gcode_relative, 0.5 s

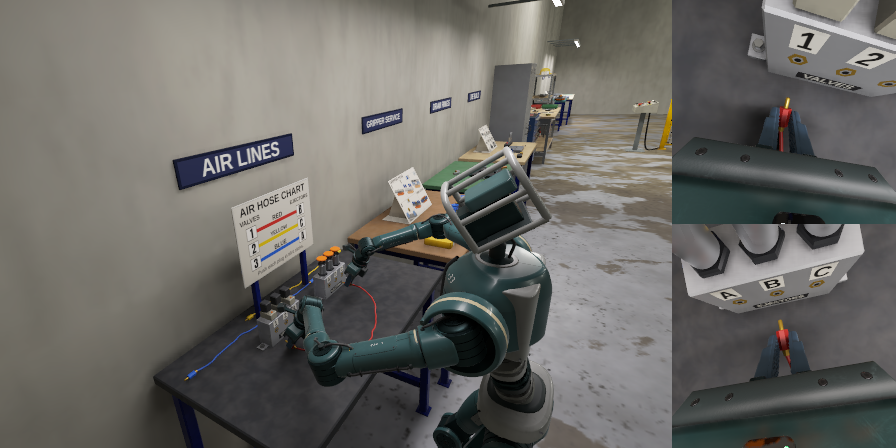R 630 -251 921, 45 0 -90, 2 -100 1, 15. L 632 135 882, 48 0 -88, 1 -100 1, 15. Base. Camera -98 906 1726, 52 -77 -36, -84 -54 -5

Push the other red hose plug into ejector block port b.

T1 G91 G1 X0.0 Y0.0 Z0.0 A0.0 B0.0 C0.0 S0.3
T2 G91 G1 X0.3 Y-0.1 Z-0.9 A0.1 B0.5 C0.0 S25.6
